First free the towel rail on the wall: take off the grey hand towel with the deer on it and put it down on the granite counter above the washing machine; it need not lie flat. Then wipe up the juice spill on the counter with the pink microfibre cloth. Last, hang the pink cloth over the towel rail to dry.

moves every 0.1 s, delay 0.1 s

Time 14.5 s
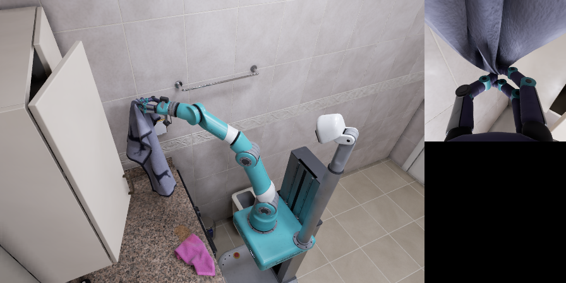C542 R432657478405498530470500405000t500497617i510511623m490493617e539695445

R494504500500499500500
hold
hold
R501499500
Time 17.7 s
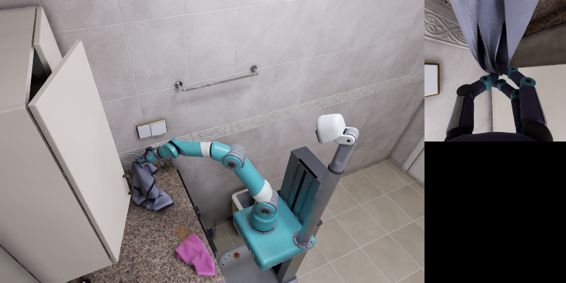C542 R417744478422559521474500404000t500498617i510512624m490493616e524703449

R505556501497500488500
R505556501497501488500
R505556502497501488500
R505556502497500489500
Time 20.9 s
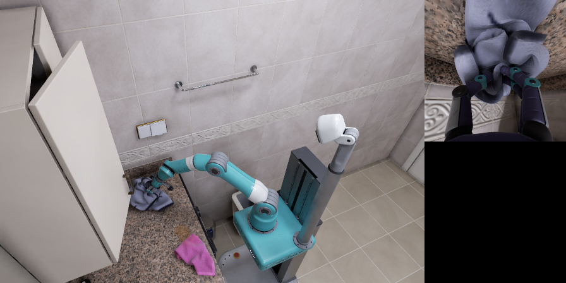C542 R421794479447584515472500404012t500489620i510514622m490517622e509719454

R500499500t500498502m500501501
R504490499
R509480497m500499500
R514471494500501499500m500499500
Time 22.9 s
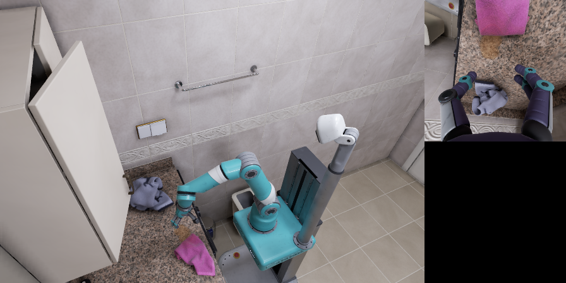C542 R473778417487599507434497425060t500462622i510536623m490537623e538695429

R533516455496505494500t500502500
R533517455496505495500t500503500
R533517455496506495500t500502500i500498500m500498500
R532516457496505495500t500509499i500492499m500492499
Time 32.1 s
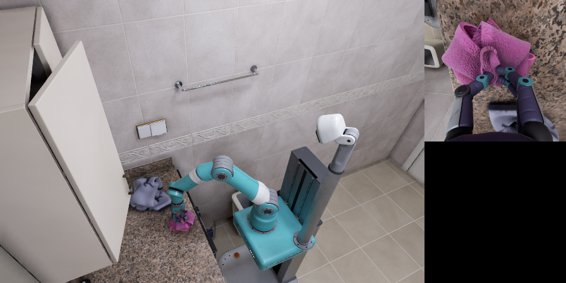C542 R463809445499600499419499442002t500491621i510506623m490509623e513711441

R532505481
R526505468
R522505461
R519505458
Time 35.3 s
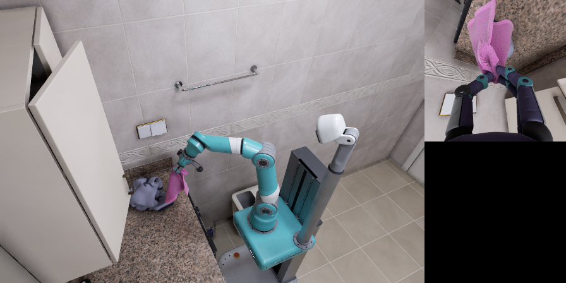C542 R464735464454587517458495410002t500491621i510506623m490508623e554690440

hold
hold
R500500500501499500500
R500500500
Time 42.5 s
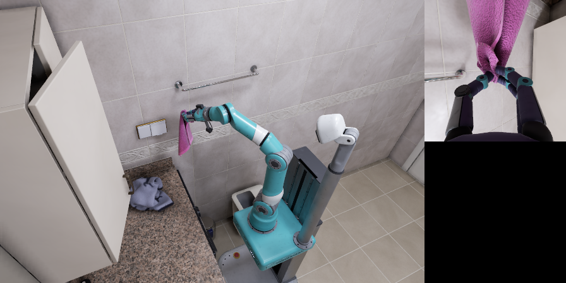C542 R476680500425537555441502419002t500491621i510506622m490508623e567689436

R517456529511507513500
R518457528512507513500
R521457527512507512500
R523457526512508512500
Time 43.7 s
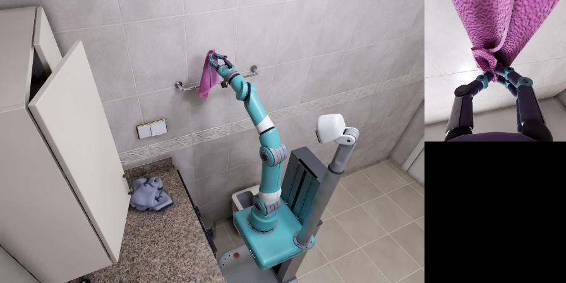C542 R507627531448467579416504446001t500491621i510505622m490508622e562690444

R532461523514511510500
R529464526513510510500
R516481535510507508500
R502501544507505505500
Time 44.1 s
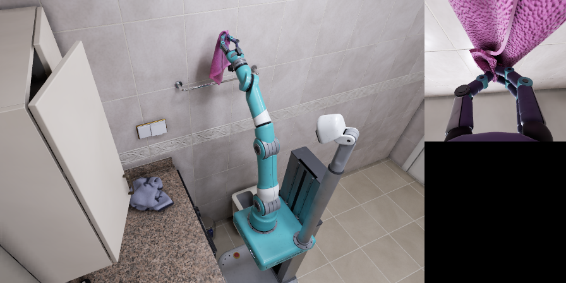C542 R518613541463448578409501458001t500490621i510505622m490507622e556693459

R489519548
R484528545500501501500
R484532540497500499500
R486532534494500498500
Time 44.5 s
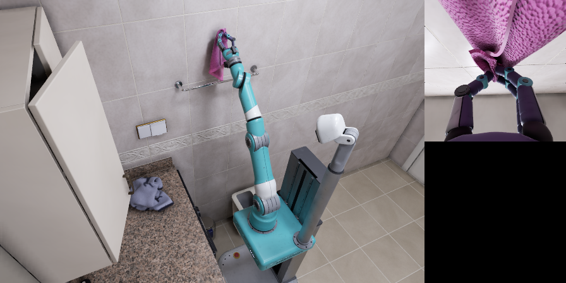C542 R513623559466447578408500460001t500490621i510505622m490507622e550701474

R490530524492500497500
R494526512490500496500
R498526504487500494500
R498529504484500493500
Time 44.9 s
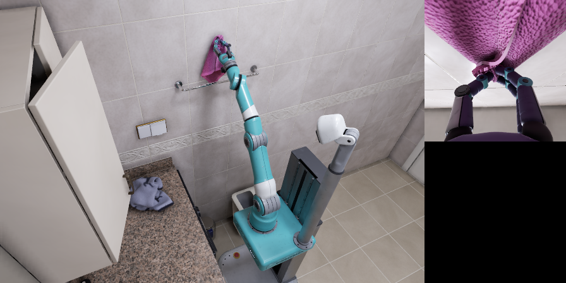C542 R510634565463460584408500460001t500491621i510505622m490507622e550700472

R498530504483500493500
R498531503483500493500
R498532503484500493500
R498531503486500494500
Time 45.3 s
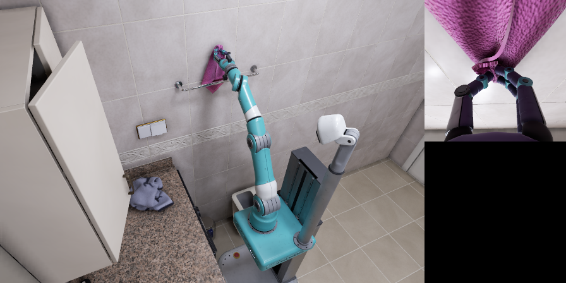C542 R510646566461483590408500460001t500491621i510505622m490507622e553697468

R499527503488500495500
R498521503491500496500
R498513503494500497500
hold
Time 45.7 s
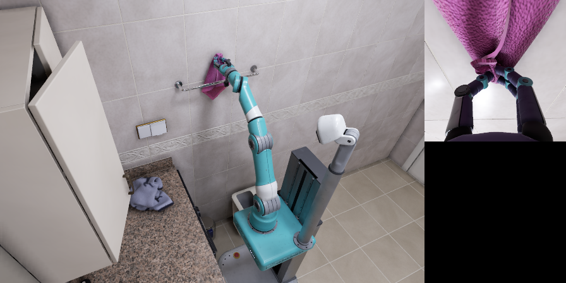C542 R510654566460496592408500460001t500491621i510505622m490507622e553696466

hold
hold
hold
R503503493499500500500
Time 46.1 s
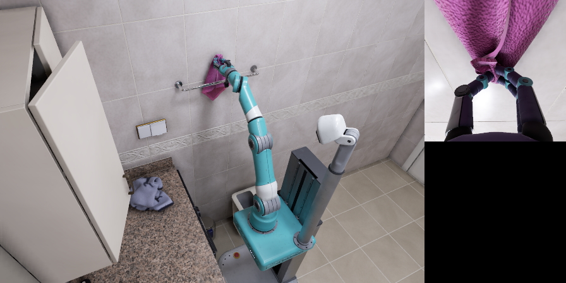C542 R510655566460497592408500460001t500491621i510505622m490507622e553696466

R507503483497500499500
R513504470495500498500
R516506462494500497500
R517513459493500497500
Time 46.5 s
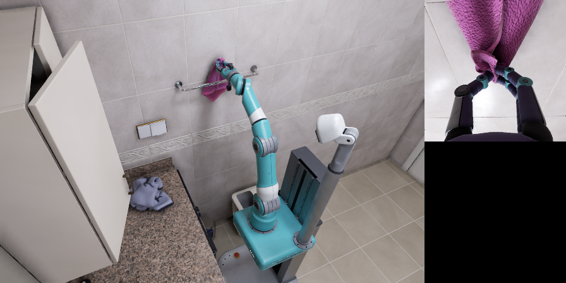C542 R515657555460502592408500460001t500491621i510505622m490507622e559691453

R516520461492500497500
R514528467490500496500
R512533472489500495500
R509539481489500495500
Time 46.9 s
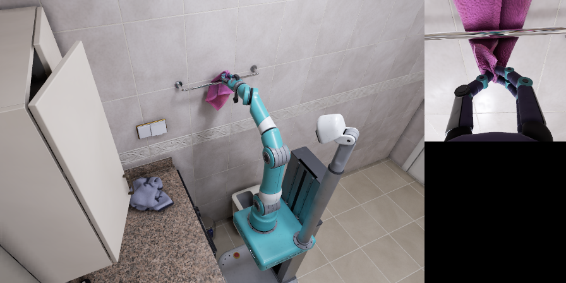C542 R520666543461513591408500460001t500491621i510505622m490507622e565689439

R505543489489500495500
R500545498489500495500
R497545507489500496500
R493542515490500496500
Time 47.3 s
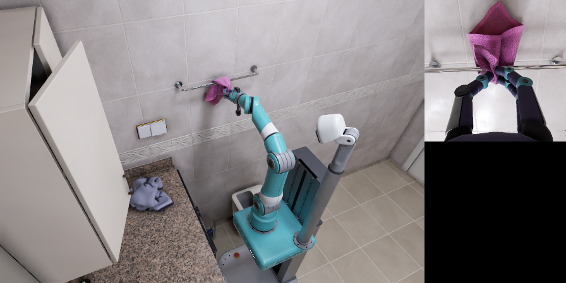C542 R522684539462529588408500460001t500491621i510505622m490507622e568689432

R492537520492500496500
R492529518494500497500
R494520513495500498500t500531478i500476485m500476486
R497510507t500519488i500488493m500488493
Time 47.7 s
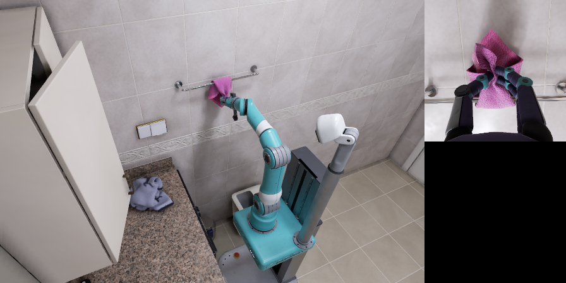C542 R518699546464541584408500460001t500491621i510505622m490507622e565689440

R499504502t500491500i500514501m500513501
Rt500470501i500533501m500531501
Rt500466501i500534501m500535501
Rt500471500i500528499
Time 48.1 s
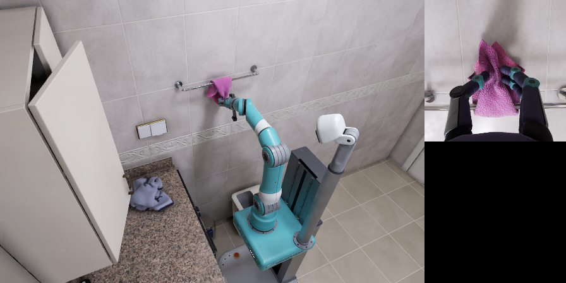C542 R518700547464541583408500460044t500470623i510528624m490529624e564689440

Rt500488499i500513499m500513499
Rm500504500
Rt500501500i500501500
Rm500499500
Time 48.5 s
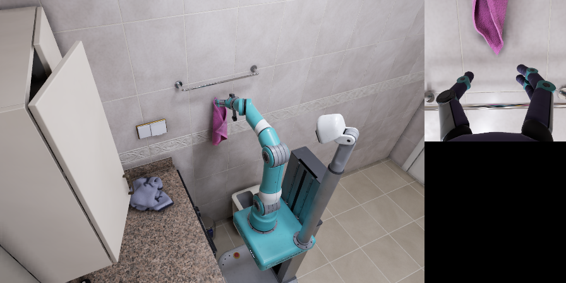C542 R518700547464541584408500460069t500457622i510541623m490542623e564689440

Rm500499500
hold
hold
hold
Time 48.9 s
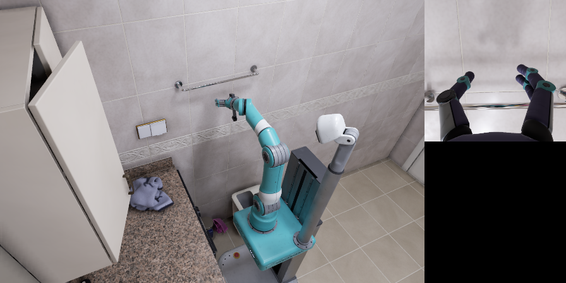C542 R518700547464541584408500460068t500458622i510541623m490541623e564689440

hold
hold
hold
hold
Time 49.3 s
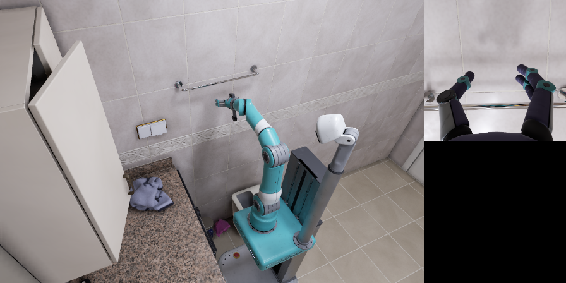C542 R518700547464541584408500460068t500458622i510541623m490541623e564689440

hold
hold
R500511501499499499500t500504500i500495500m500495500
R501523501497498497500
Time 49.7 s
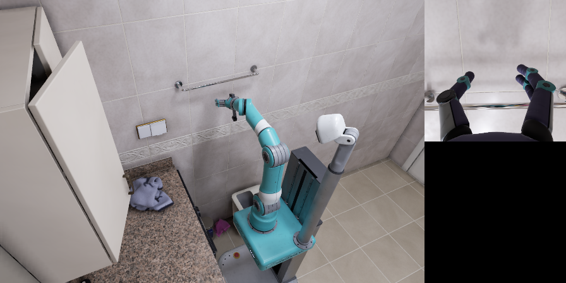C542 R518701547463542583409500460067t500459622i510540623m490540623e564689440

R503537500495496496500t500504500i500495500m500495500
R504546500493495495500i500495500m500495500
R504553500492495493500t500502500i500496500m500496500
R504556500492495493500t500502500
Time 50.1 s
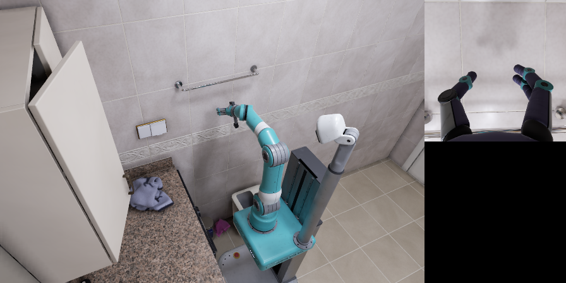C542 R519719547462551577411503454058t500462622i510535623m490534623e564689442

R504557500492495493500t500504500i500498500m500498500
R504556500491494493500t500507500i500494500m500494500
R504556500491494492500t500503500i500499500m500499500
R504556501491494492500t500507500i500495500m500495500
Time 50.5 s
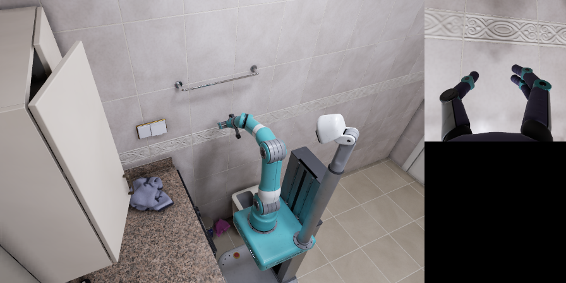C542 R521743547462564567416506446048t500468622i510531623m490531623e562690448

R504556500492494493500t500499500i500502500m500502500
R504556500492494493500
R504557500491495492500
R504557500491495492500
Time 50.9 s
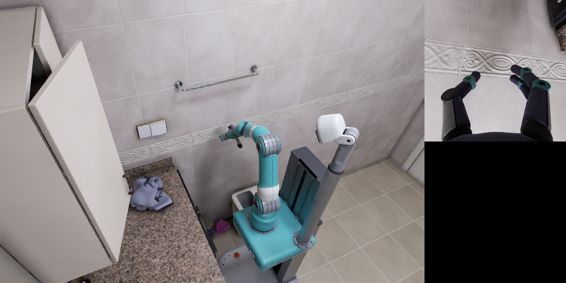C542 R523766547464575556421508439050t500467622i510532623m490532623e559693459

R504557500492494493500
R504556500492494493500
R504556501491494493500
R504556501491494493500
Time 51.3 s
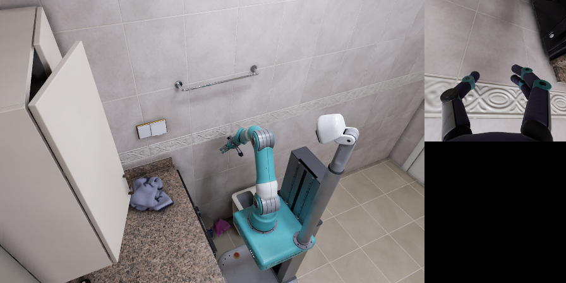C542 R524790547468584543428508432051t500467622i510532623m490532623e556699474

R504557500492494492500
R504556500492494492500
R503556500492495493500
R503556500492495493500
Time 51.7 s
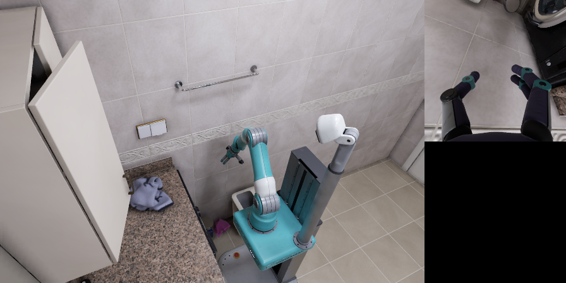C542 R526813547474592530434506425051t500467622i510532623m490532623e552711488

R503556500492495493500
R504556500492494493500
R504556500492494493500
R504556500492495493500
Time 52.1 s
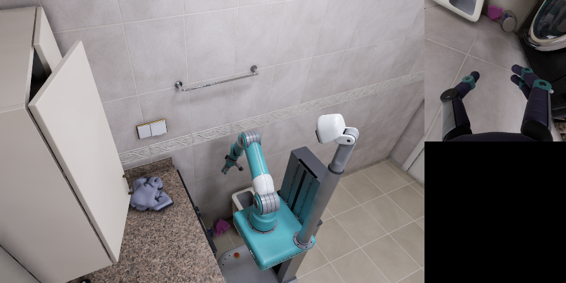C542 R527834546481596519441504420051t500467622i510532623m490532623e549723498

R503553500493495493500
R503549500494495494500
R502538500495496495500
R501526500497498497500
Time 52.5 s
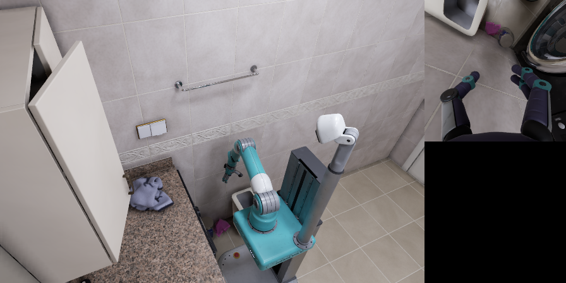C542 R529855546489599507447500415051t500467622i510532623m490532623e546743506

R501514500
hold
R500500500500500500500
hold
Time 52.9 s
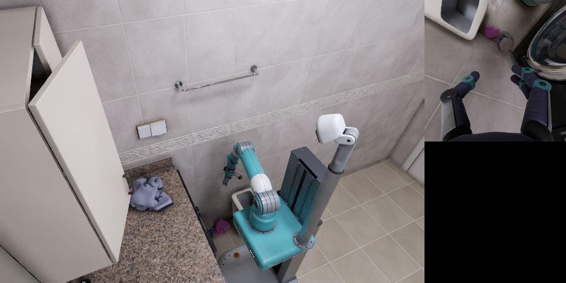C542 R529861546491599505448500415051t500467622i510532623m490532623e545750507

hold
hold
R500501500
R500504500e500505500
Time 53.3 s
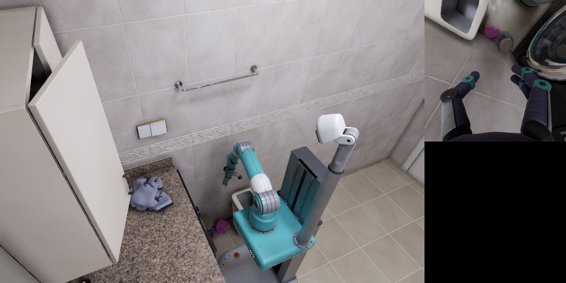C542 R529861546491599505448500415051t500467622i510532623m490532623e545750507

R500508500
R500512500e500512500
R500515501e500515500
R500519500e500519500
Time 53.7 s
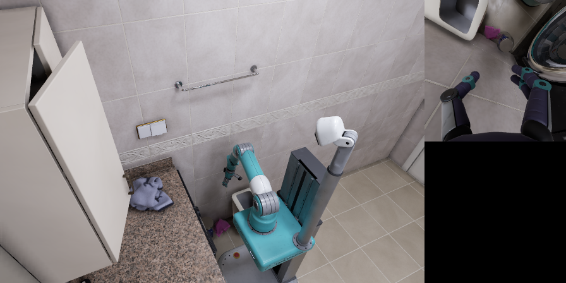C542 R529865546491599505448500415051t500467622i510532623m490532623e545755507

R500520500e500520500
R500524500e499523500
R500524500e499524500
R500524500e499524500
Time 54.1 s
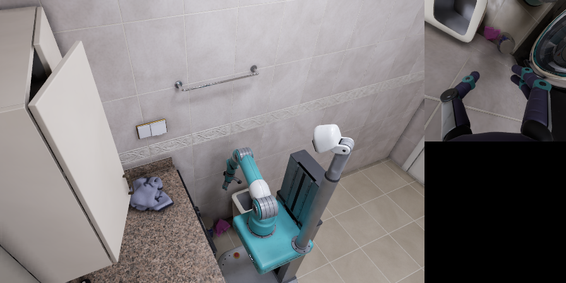C542 R529875546491599505448500415051t500467622i510532623m490532623e545764508

R500523500e500523500
R500522500e500522500
R500521500e500521500
R500521500e500521500
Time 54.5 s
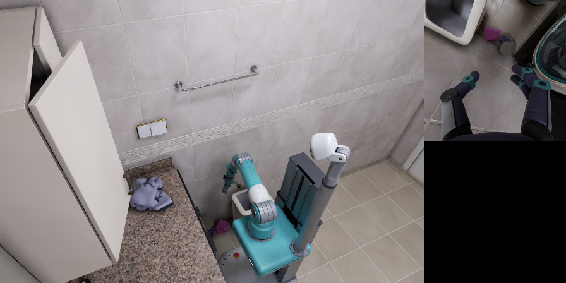C542 R529884546491599505448500415051t500467622i510532623m490532623e545773508

R500520500e500520500
R500519500e500519500
R500519500e500519500
R500519500e500519500
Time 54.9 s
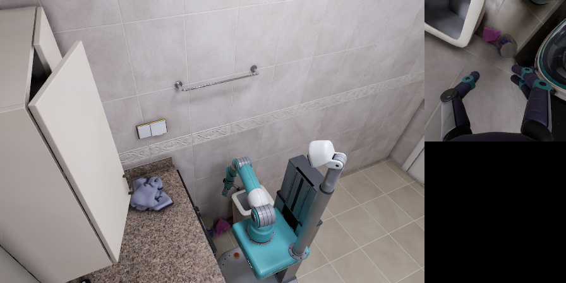C542 R529892546491599505448500415051t500467622i510532623m490532623e545782508

R500518500e500518500
R500518500e499518500
R500516500e500516500
R500515500e500516499
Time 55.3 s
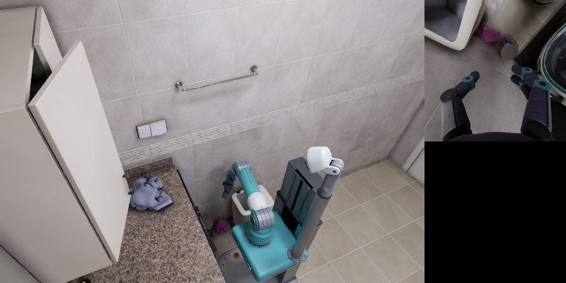C542 R529900546491599505448500415051t500467622i510532623m490532623e545789508

R500519500e500519499
R500524500e499524500
R500521500e499521500
R500518500e500518500
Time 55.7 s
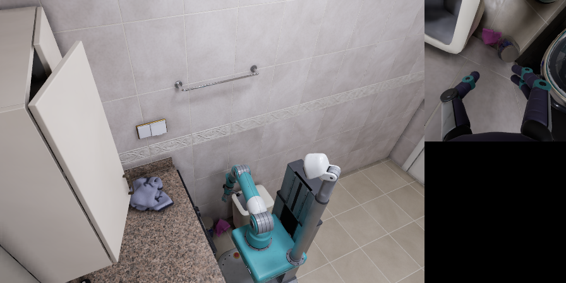C542 R529907546491599505448500415051t500467622i510532623m490532623e545795508

R500518500e500518500
R500518500e499518500
R500517500e499517500
R500515500e500515499
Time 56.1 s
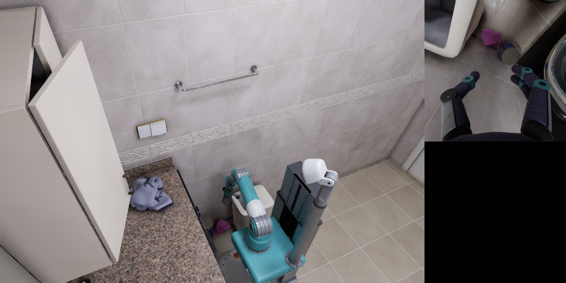C542 R529914546491599505448500415051t500467622i510532623m490532623e545803508

R500519500e500519499
R500522499e500522500
R500522500e499522500
R500521500e499521500
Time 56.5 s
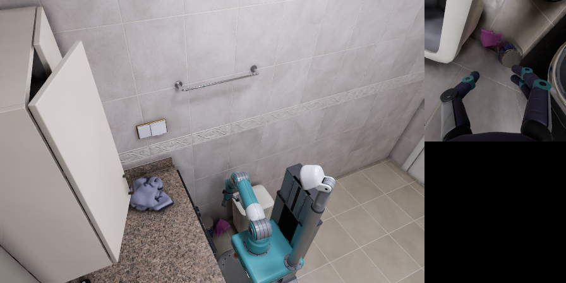C542 R529923546491599505448500415051t500467622i510532623m490532623e545811508

R500520500e500520500
R500520500e500520500
R500519500e500519500
R500519500e500519500
